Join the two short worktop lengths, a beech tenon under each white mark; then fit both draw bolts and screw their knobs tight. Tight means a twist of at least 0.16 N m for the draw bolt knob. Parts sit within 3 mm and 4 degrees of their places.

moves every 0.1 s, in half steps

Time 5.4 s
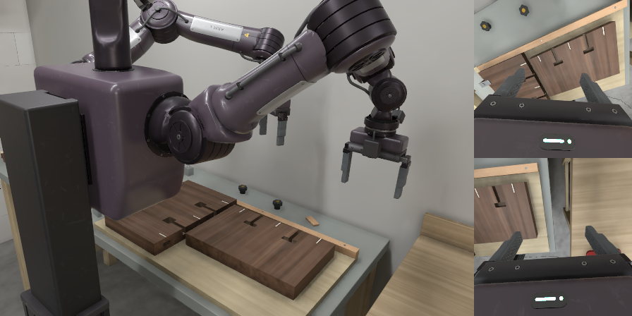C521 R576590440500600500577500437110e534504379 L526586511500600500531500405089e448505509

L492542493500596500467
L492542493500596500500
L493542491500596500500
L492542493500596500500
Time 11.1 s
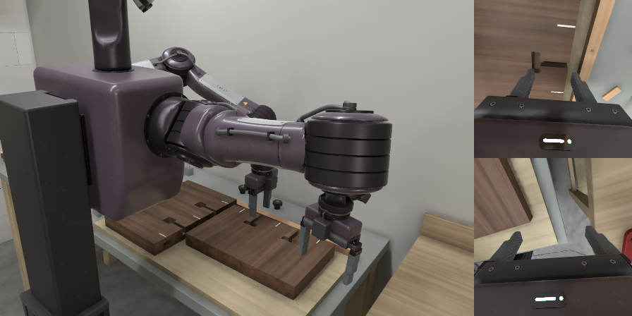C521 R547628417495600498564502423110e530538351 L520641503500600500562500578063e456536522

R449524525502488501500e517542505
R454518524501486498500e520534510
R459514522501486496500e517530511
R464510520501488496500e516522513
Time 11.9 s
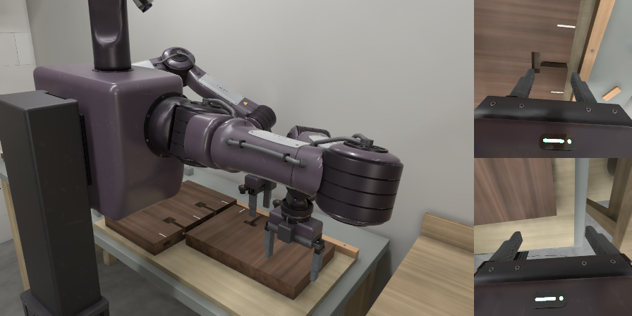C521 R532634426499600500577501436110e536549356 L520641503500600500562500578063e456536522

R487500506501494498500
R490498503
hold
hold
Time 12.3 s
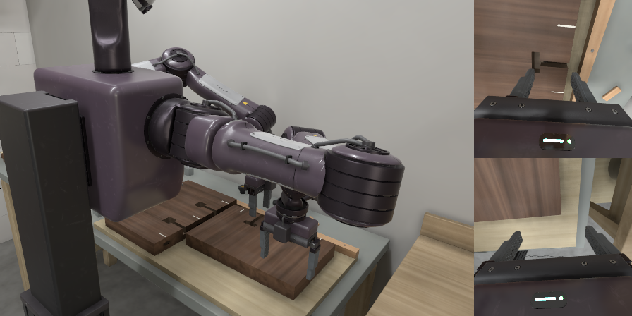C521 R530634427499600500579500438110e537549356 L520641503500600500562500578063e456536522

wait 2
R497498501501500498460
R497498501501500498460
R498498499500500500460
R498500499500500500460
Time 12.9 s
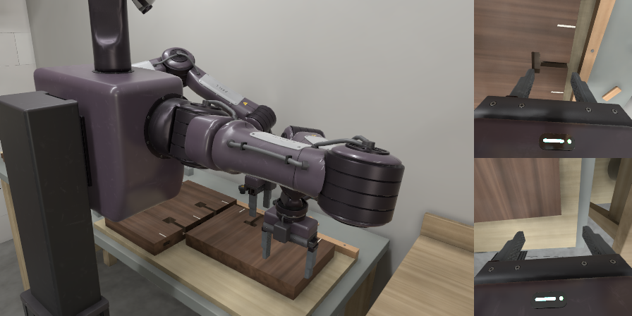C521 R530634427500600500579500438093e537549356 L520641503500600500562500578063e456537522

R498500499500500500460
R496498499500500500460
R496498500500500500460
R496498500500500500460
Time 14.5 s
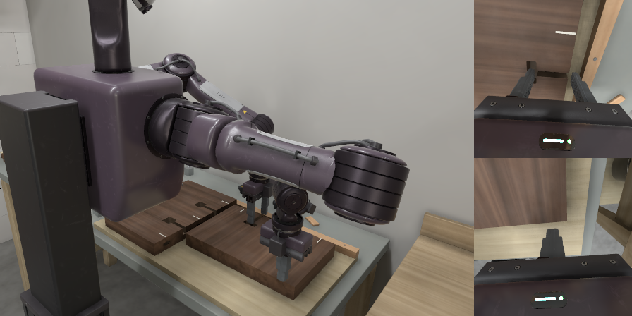C521 R529644428500600500579500438000e540551360 L519648505500600500562500578063e456541523

R496540500 L498524499
R496538499 L496514500
R498532499
R497518501
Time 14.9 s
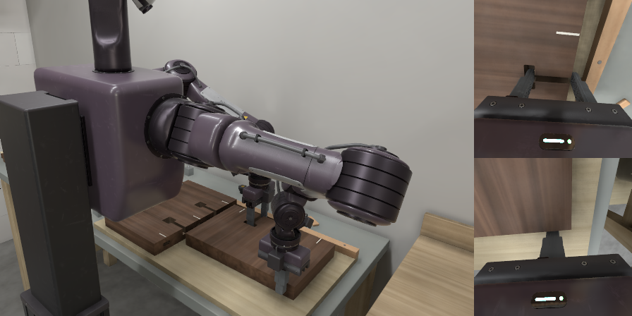C521 R529654428500600500579500438000e542553363 L519652504500600500562500578063e457545523

hold
hold
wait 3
R496496500
hold
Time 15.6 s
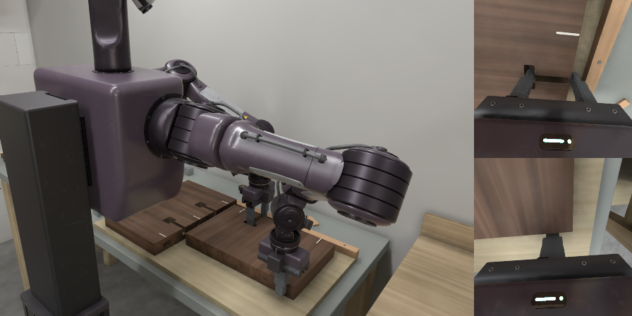C521 R528655428500600500579500438000e543553363 L519652504500600500562500578063e457545523

hold
L498498499501500498488
hold
hold
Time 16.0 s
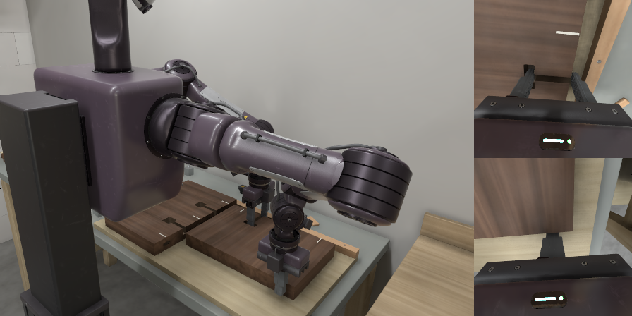C521 R528654429500600500579500438000e543553363 L519652504500600500562500578063e456545523

hold
hold
hold
hold
R504498500500496500500 L493500497500496500491
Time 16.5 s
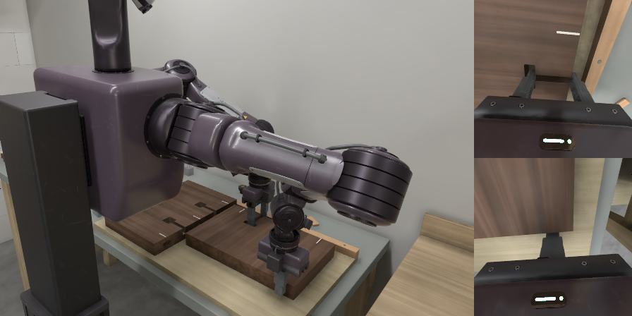C521 R528654429500600500579500438000e543553363 L519652504500600500562500578057e456545523

R515498500500490500500 L487498490500490500500
R526498495498484499500 L476498480500480500500
R533498492501478498500 L466500467500474500500
R542498491503472499500 L458500453498468499500
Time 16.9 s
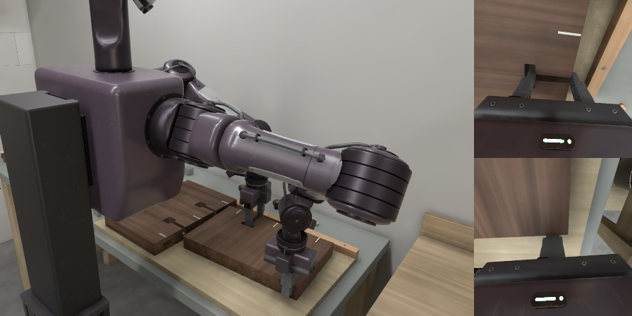C521 R533654427500600499585500448000e541552362 L516652502500600501554499584058e455545525

R547498491501468498500 L453500445497464501500
R545496495501464498500 L453498440498462499500
R543496500503464499500 L452498438498462499500
R537496509503464499500 L452496442498462499500
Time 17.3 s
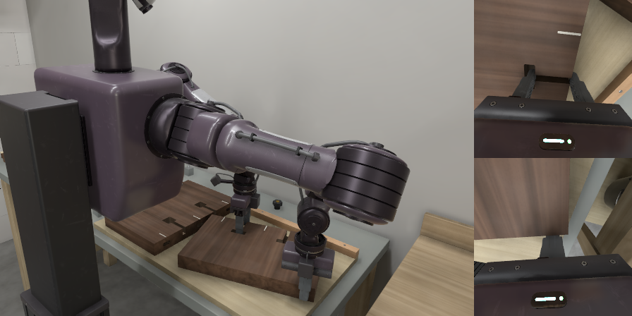C521 R543655425500600499596500471000e540551359 L506652492500600501530499595057e452548529

R530496516501464498500 L449496445499460502500
R526498526501462498500 L449496449500460500500
R523498533502462501500 L450496452498462499500
R520496542502464501500 L453496455498462499500
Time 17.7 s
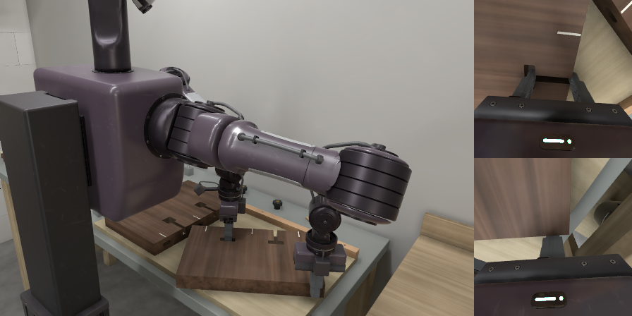C521 R549655427500600499600500495000e542552363 L497652484500600501506499600057e450551531

R517496550501464498500 L456496459500460500500
R517496559501462498500 L461494463498460499500
R517496565503462499500 L468494468498462499504
R517496571502462501500 L475496471501462498500e507504492
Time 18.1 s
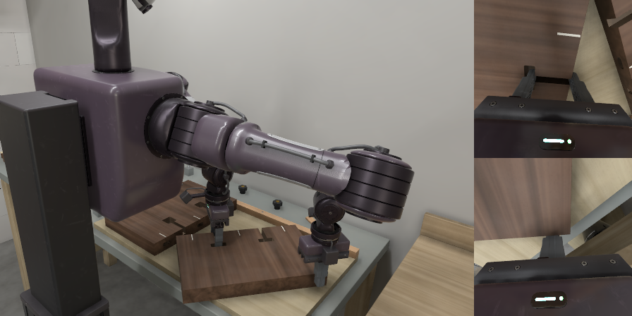C521 R554655439501600499597500525000e548557372 L487652477500600500475499597057e449555532

R516496578502462501500 L482496475499462497490e512490487
R515496586503462499500 L489496478498460499500e511488489
R514496590503464499500e527516584 L494494483500462500500
R513496596502464501500e524510590 L502494486501462498500
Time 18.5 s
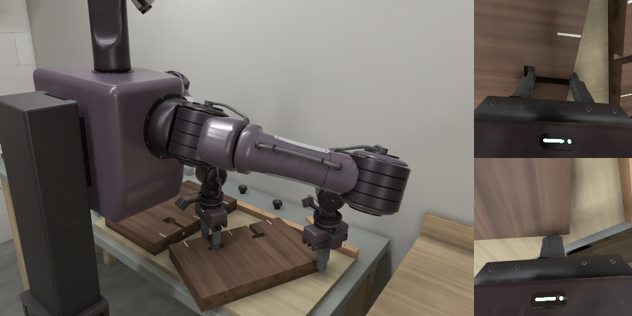C521 R559655454500600499586500551000e554561386 L484653473499600500450499586057e451554531

R512496598502462501500 L506494490499460497500
R507500595502464501500 L509494493500462500500e507500492
R504498586501468498500 L515494495501468498500e511488489
R500496571503474499500 L516494498501472498500e511484489
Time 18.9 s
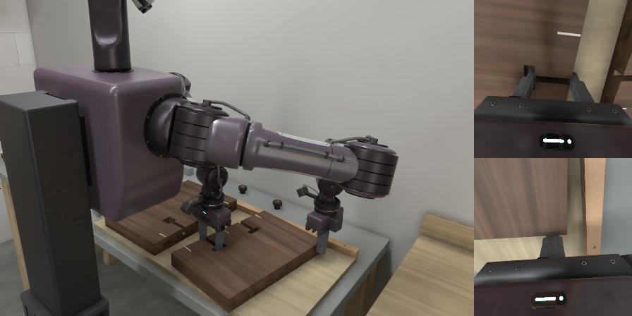C521 R562655473500600499571500571000e557563404 L485653472499600500430499571057e452554530

R497496555502482501500 L513494499501478498510
R497498535502488501500 L514494502501486498506
R500498515 L513494505501492498500
R501498503 L511494511
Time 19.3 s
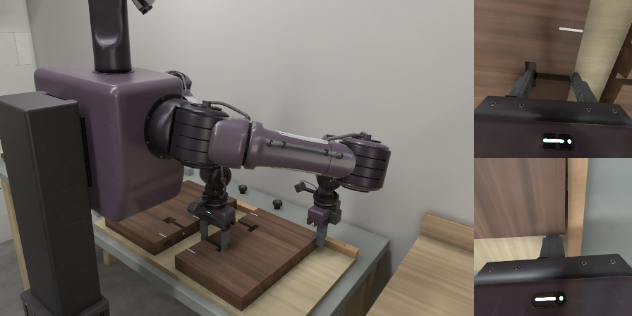C521 R563654480500600500564500577000e557563410 L487652472499600500424500565067e452553529

L511496511
L506498507
hold
R497492501 L503492503
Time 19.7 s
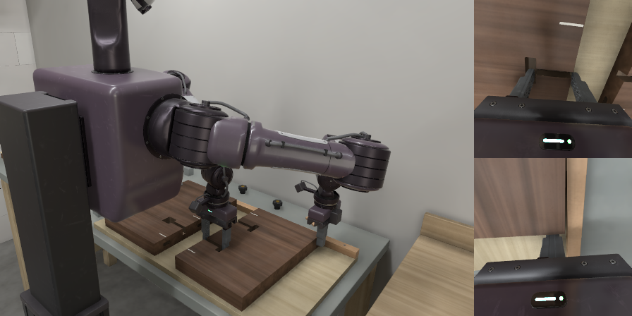C521 R564654479500600500564500577000e557563410 L488652473499600500423500564063e452553529

R497480501e502482505 L500480500
R497460501e504468501 L499466497
R497440501e504456500 L496454499e497470503
R496448499e505464504 L496462499e500468500
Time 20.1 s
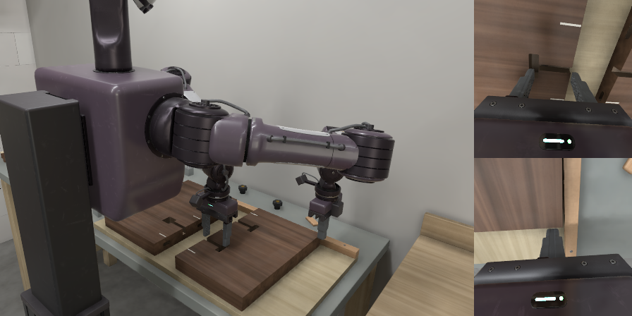C521 R564647480500600500563500577000e557557409 L488646473499600500423500564063e452549530

R496472499 L494482498
L496496499
R498500499
hold
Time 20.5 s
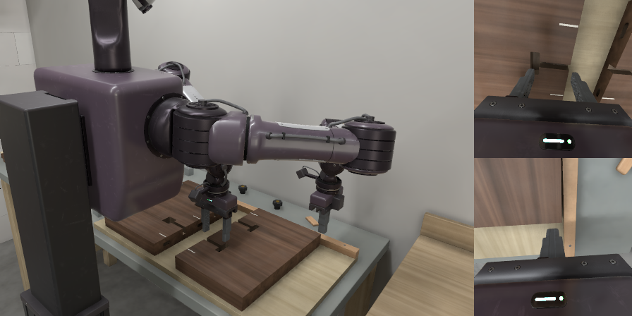C521 R564643480500600500564500577000e558555409 L488644473500600500423500564063e452547530

hold
R494496509499472497540e500480517 L488498523500488500477
R491496518499442497500 L478496549500474500500
R491494527498422495500 L470494574500462500500
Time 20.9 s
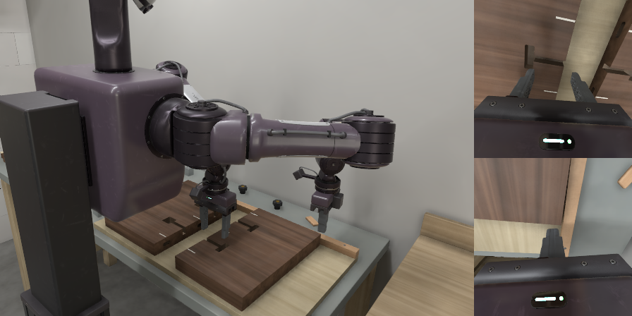C521 R563643481501600500546500589000e557552412 L486643478500600500417500556056e448547534

R492498531498412495500 L467492588500456500500
R497498535500408496500e492450546 L465492592501452498500
R498498536500408496500e491446550 L465494592501452498500
R500496537500408494500e493478534 L466492590500452500500
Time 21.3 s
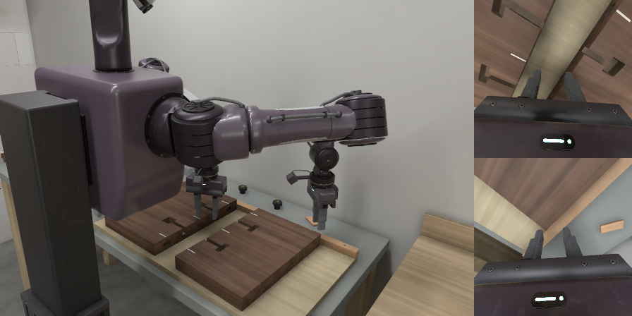C521 R563643489505600501479500598040e556544421 L479642498501600500403501524040e431546546

R500502539502408494500 L466492590500452500500
R507508548504408495500 L466492590500454500500
R510514556503408497500 L465492592500454500500e425492521
R513518559503408497500 L465494594502452501500e431490515
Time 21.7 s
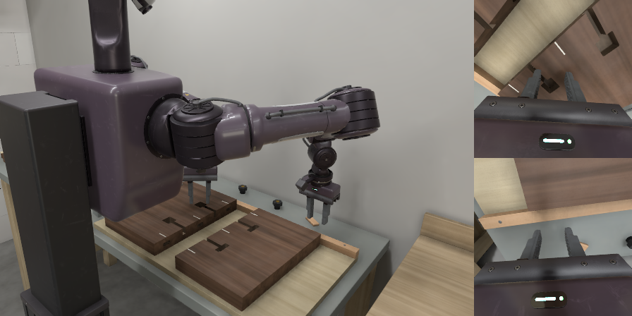C521 R565645500505600506421500561040e555544428 L472640518501600500401500488040e413545553

R515520564505406498500 L465494594500452500500
R517524565505406498500 L465492592500452500500
R519524566507410499500e472528569 L465492592500452500500e448480501
R517520559506422500500e470540563 L466492590500454500500e458476498
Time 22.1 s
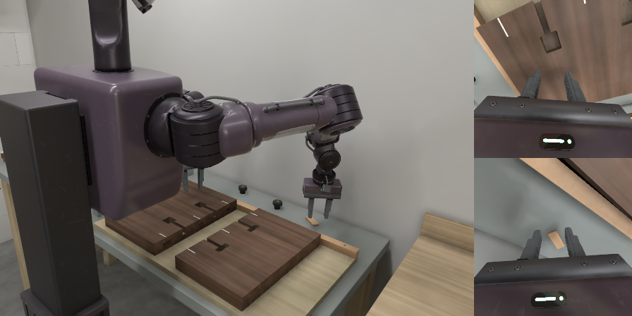C521 R569651514500599512400500496040e550546441 L465639539500600500412500452040e398543554

R513516544504438500500e471540557 L468492591502454501500
R506508522503464499500e479522537 L466494590502452501500
Re491510518 L466494590500452500500
L466496590500452500500
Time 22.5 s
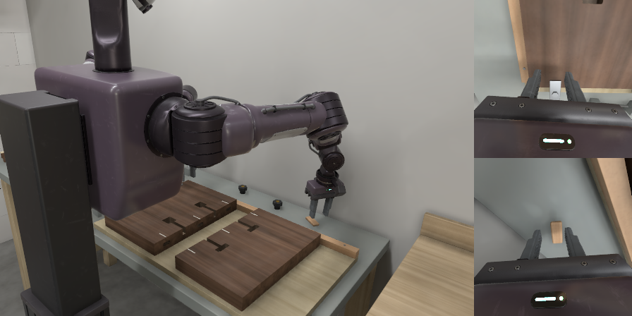C521 R571653521496599513406500467040e546551448 L458638559500600500435500424040e389542554

R499496497 L468496591502452501500
R499500497500500500500 L467500588502454501500
R499500497 L469500589500454500500
L469514589500452500500
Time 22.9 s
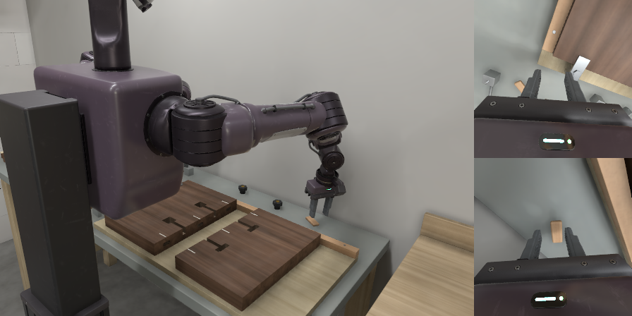C521 R571653521496599513406500467040e546551448 L451638579500600500466500406040e386543554

L469528589500454500500
L468546584502456501500
L471556579502458501500
L475554568502464501500
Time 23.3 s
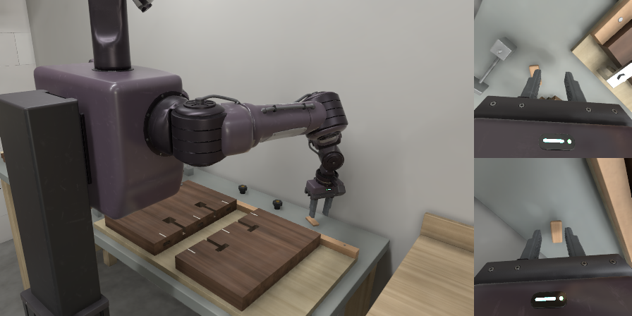C521 R571653521496599513406501467040e546551448 L444648599500600499500499400040e391550555

L481542553502472501500
L489522528503484499500
hold
hold
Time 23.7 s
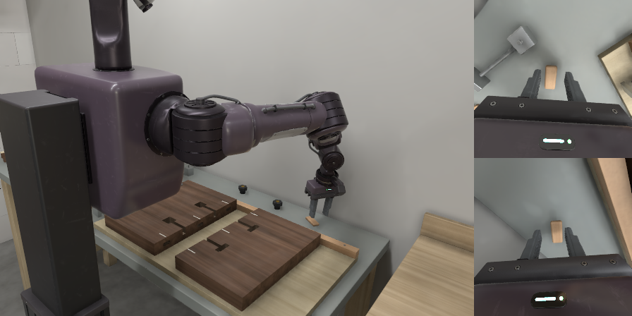C521 R571653521496599513406500467040e546551448 L441654607500600500513500401040e395554555

hold
L501498496500500500500
hold
R500500496
